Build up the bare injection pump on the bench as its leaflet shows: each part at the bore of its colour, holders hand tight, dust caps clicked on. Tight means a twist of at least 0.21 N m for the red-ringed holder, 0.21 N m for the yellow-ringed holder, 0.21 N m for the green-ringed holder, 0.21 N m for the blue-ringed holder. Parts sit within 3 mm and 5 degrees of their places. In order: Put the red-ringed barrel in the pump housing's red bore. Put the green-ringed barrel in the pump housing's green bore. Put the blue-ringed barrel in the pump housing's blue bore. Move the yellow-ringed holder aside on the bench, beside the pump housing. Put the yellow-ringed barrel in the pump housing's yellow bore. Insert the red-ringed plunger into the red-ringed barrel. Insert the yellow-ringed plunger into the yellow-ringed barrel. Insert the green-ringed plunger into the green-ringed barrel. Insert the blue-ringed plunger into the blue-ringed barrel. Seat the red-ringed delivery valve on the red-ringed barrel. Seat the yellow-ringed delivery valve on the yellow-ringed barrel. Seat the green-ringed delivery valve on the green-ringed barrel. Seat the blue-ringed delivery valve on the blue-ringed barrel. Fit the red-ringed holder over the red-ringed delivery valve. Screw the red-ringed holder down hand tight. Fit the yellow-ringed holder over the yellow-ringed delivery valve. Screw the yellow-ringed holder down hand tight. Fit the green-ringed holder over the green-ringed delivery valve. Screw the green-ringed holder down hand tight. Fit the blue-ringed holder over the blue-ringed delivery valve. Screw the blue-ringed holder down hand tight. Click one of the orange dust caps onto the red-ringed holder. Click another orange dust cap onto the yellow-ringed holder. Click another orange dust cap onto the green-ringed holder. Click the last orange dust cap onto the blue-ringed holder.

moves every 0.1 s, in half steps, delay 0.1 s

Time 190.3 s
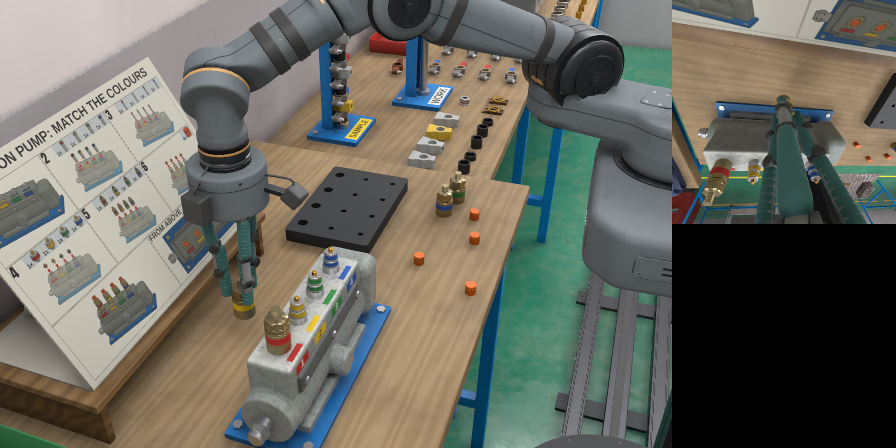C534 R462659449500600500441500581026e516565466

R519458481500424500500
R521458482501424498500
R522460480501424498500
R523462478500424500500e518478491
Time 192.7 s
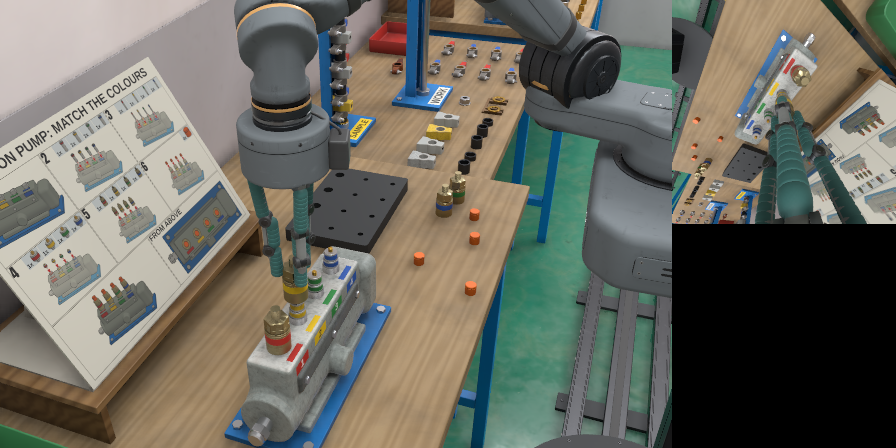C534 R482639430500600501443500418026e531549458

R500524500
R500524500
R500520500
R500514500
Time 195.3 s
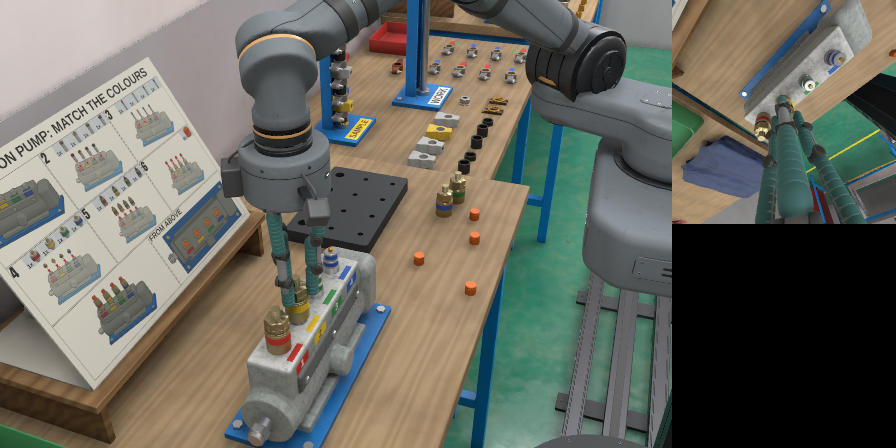C534 R482645430500600500548500588026e530555459

R500502500500612500500e501512503
R500502500500612500500
R500502500500610500500
R500502500500610500500
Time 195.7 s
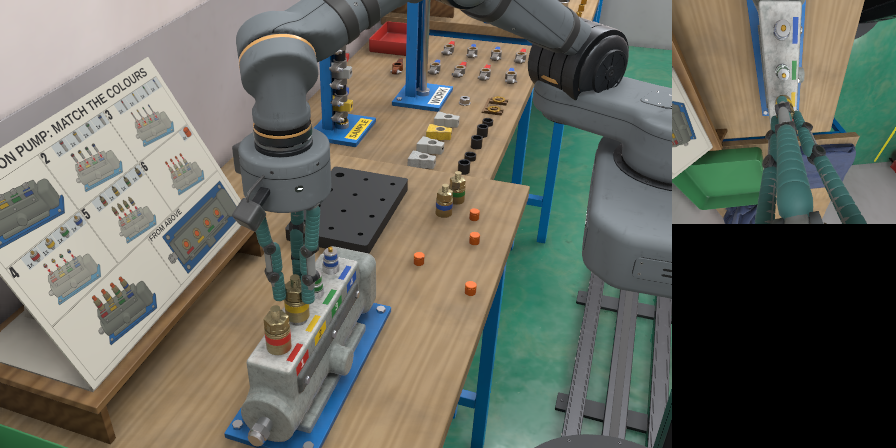C534 R482646430500600500597500524026e531557460

R500502500500612500500
R500502500500612500500
R500502500500606500500
R500502500500588500500
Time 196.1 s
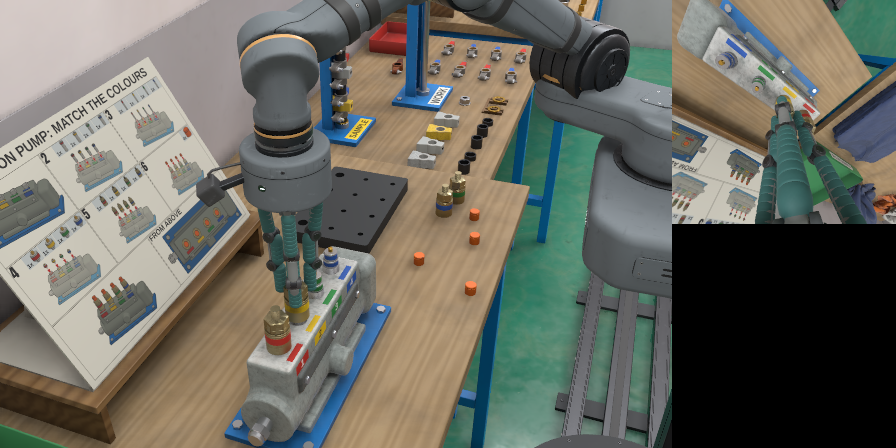C534 R482646430500600500583500444026e531557460

R500502500500562500500e503512503
R500502500500534500500
hold
hold
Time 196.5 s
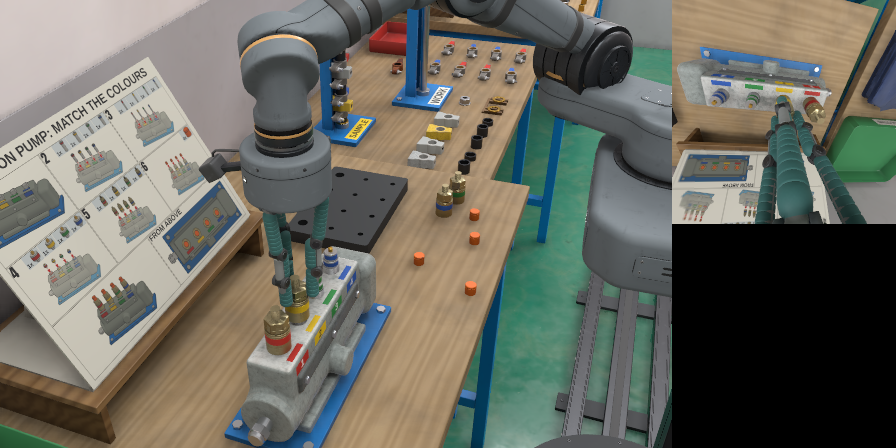C534 R482646430500600500546500411026e531559460

R500502500500500500514
R500502500500500500511
hold
hold
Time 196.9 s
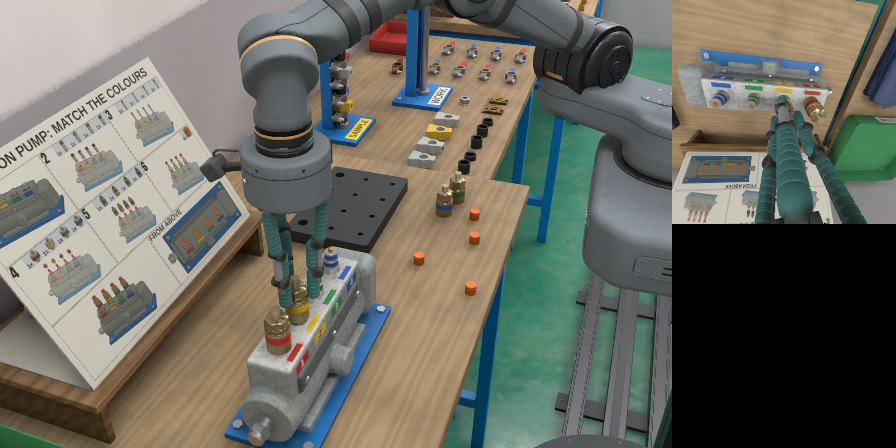C534 R482646430500600500546500411031e531559460

R500498500500492500500
R500498500500454500500
R500500500500412500500
R500500500500392500500
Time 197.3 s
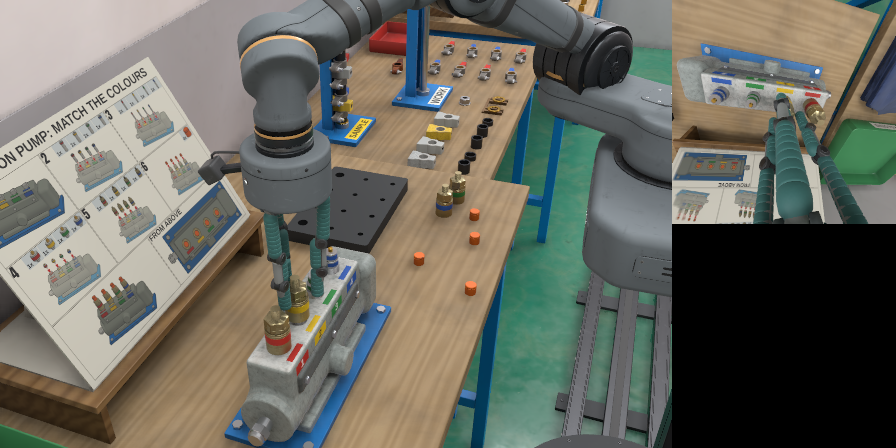C534 R482646430500600500558500419037e531559460

R500500500500388500500
R500500500500390500500
R498500499500390500500
R500500500500388500500
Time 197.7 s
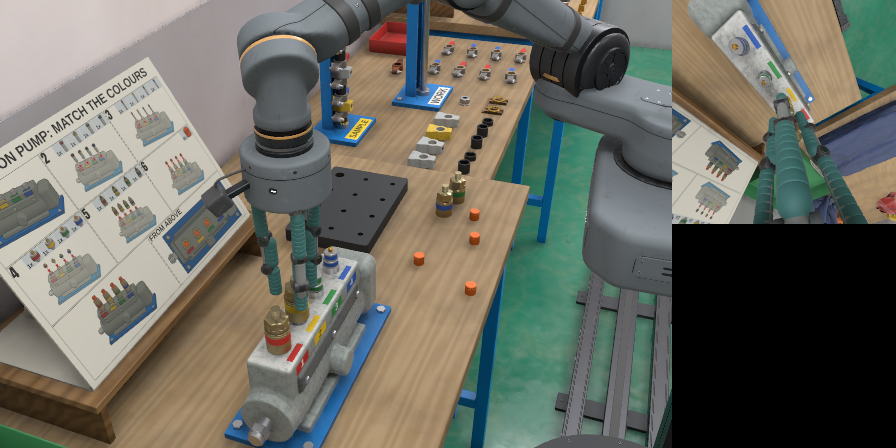C534 R482646430500600500600500497037e531556459

R500500500500390500500
R500500500500390500500e502500501
R500500500500390500500
R500500500500390500500
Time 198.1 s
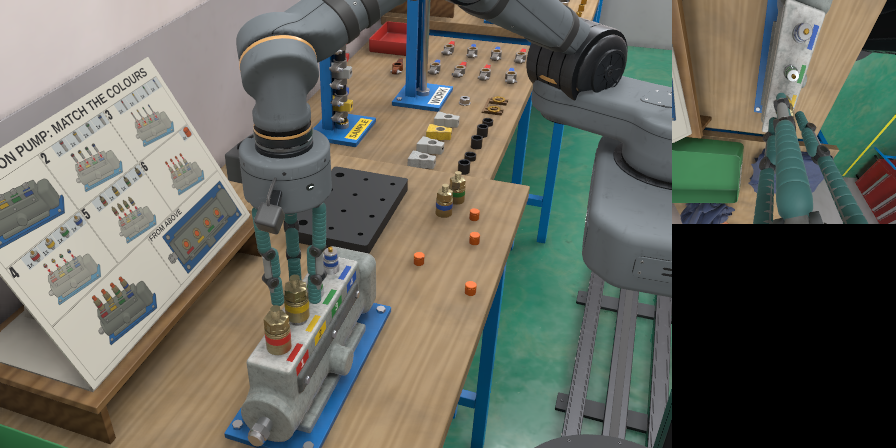C534 R482646430500600500576500564037e531555459

R500498500500388500500
R502500501500390500500
R500500500500390500500
R500500500500388500500
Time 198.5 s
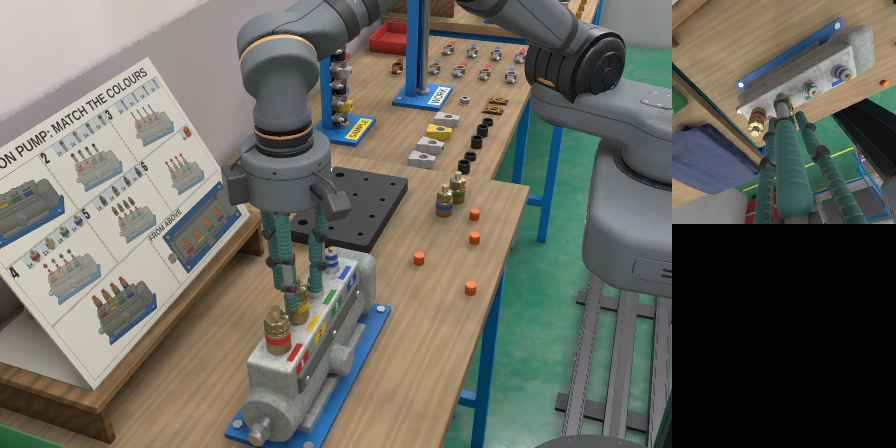C534 R482646430500600500494500600037e531554459

R500500500500388500500
R499500502500390500500
R500500500500390500500e498504499
R500500500502390501500
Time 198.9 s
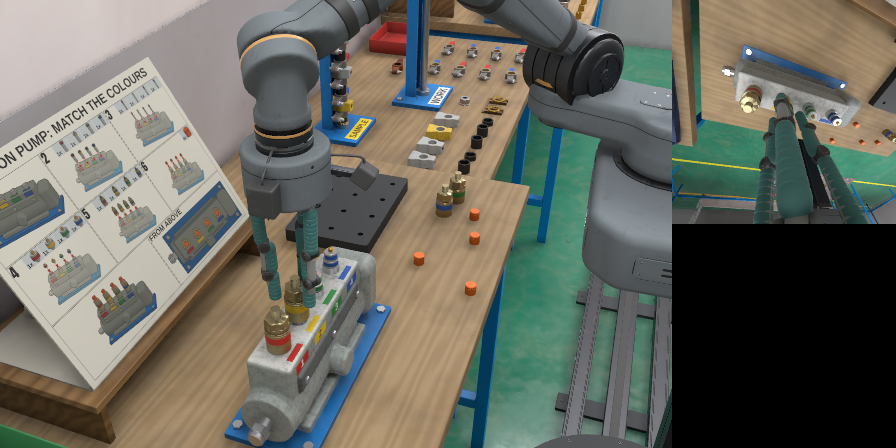C534 R482646430500600500429500570037e530553459

R500500500502390501500
R500500500500390500500
R498500499500390500500
R499500502500390500500
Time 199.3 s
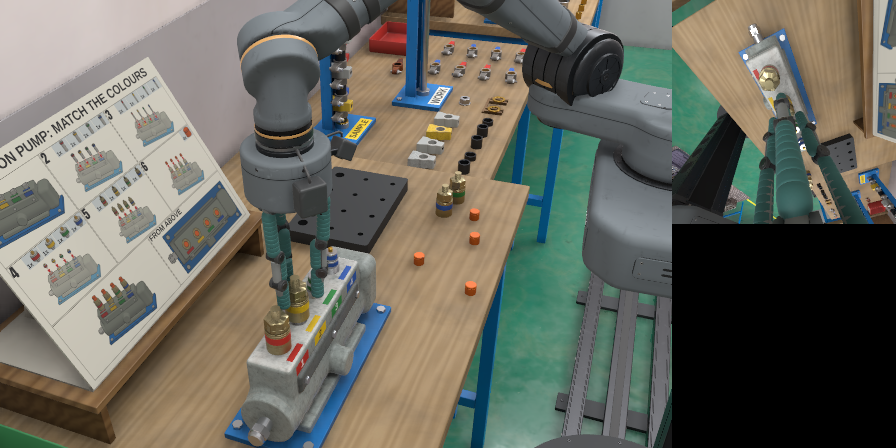C534 R482646430500600500401500485037e530552458

R500500500500392500500
R501500498502406501500
R500500500502428501500
R500500500500460500500
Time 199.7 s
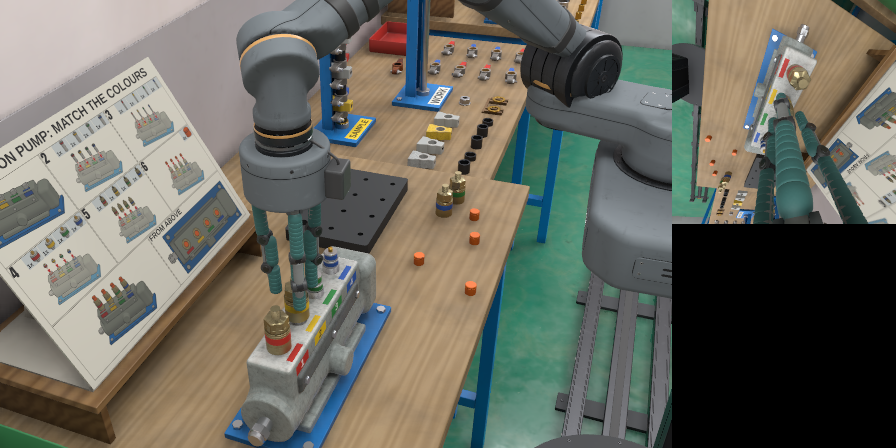C534 R482646430500600500432500426037e530551458

hold
hold
R500500500500500500481
hold
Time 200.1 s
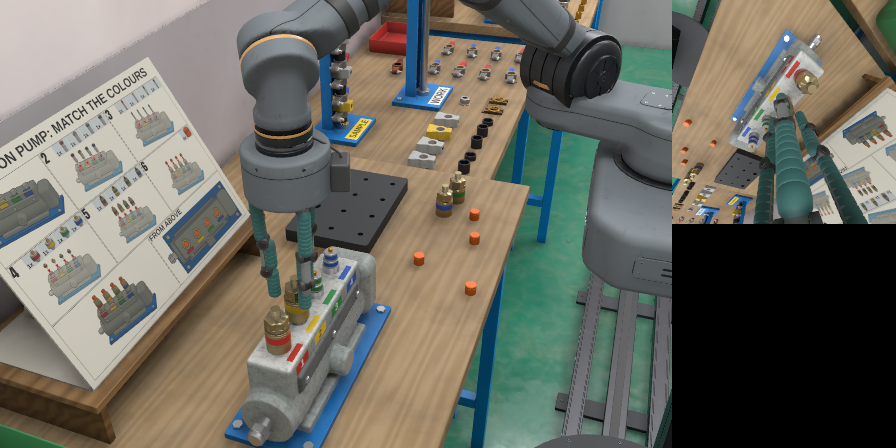C534 R482646430500600500447500415037e530551458

hold
hold
hold
hold
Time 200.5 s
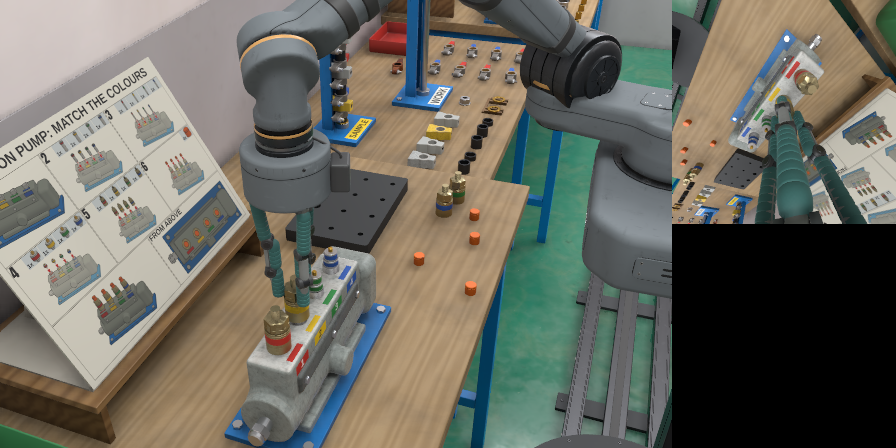C534 R482646430500600500447500415027e530551458

hold
hold
R500500500500508500500
R500500500500546500500e499510502
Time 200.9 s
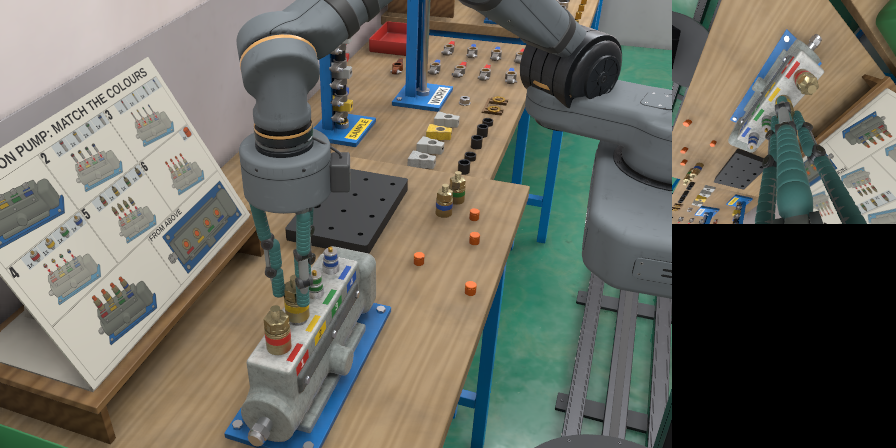C534 R482646430500600500446500416026e530551458

R500500500500588500500
R500500500500608500500
R500500500500610500500
R500500500500610500500
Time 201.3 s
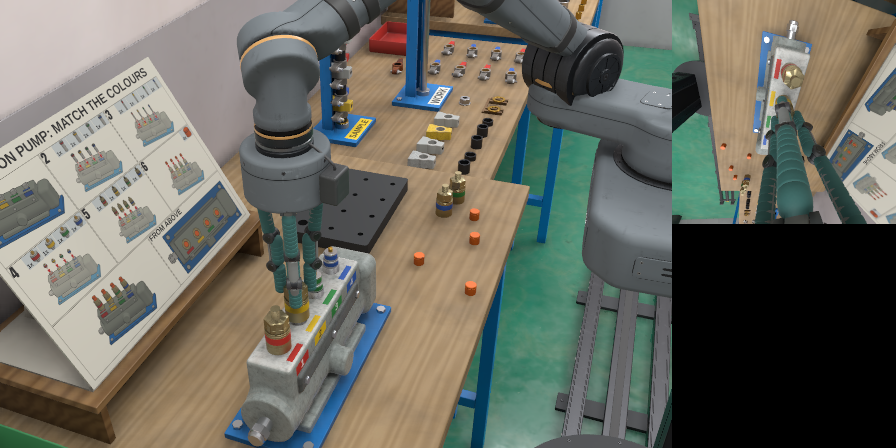C534 R482646429500600500406500465026e530553458

R500500500500610500500
R500500500500612500500
R500500500500612500500
R500500500500612500500e501506503
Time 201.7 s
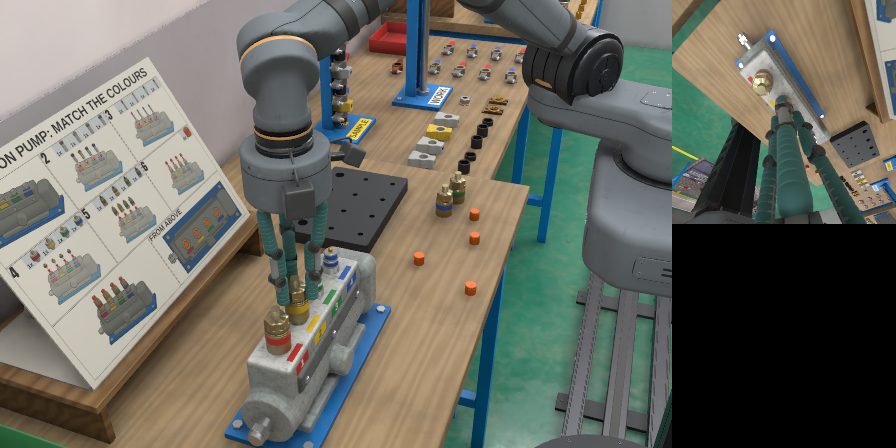C534 R482646429500600500411500545026e530553458

R500500500498610499500
R500500500498610499500
R500500500500612500500
R500500500500612500500e501508503
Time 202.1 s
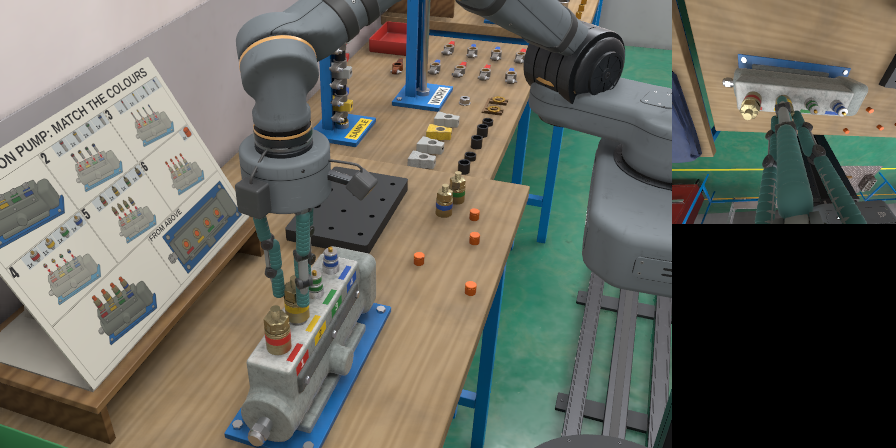C534 R482646430500600500473500596026e530554459

R500500500500610500500
R500500500500610500500
R500500500500612500500
R500500500500610500500
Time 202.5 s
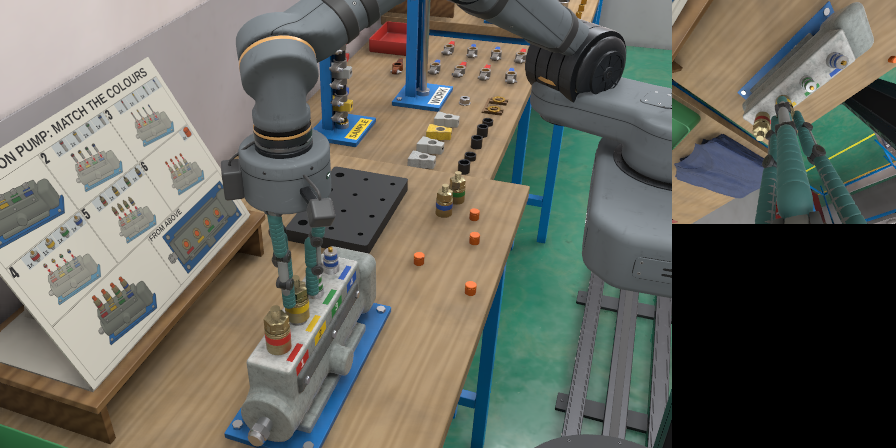C534 R482646430500600500553500585026e530555459

R500500500500610500500
R500500500500612500500e506512506
R500500500500612500500
R500500500500610500500
